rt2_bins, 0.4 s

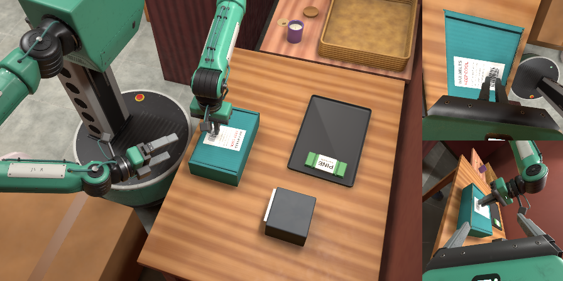R 500 -315 171, 48 85 -21, 35 4 94, 110. L 558 -167 96, 0 1 -100, -99 -13 0, 12. Base. Camera 928 -771 1103, -30 47 -83, 89 44 -7

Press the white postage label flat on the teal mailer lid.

0 128 128 128 128 128 128 0 126 144 178 128 128 128 65 128 128 128
